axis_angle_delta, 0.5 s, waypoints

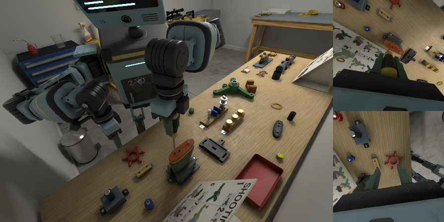R 455 -190 182, -1 0 -100, -90 -43 1, 46. L 571 10 294, 0 -1 -100, -68 73 -1, 29. Base. Camera 867 -66 619, -75 16 -65, 28 95 -9

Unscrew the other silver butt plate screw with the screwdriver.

right position: 0.1 0.0 0.1; rotation: 0.95 0.21 0.22 0.3
left position: 0.0 0.0 0.7; rotation: 0.00 0.01 1.00 28.9; gripper: 0.0
base: 0.0 0.0 0.0
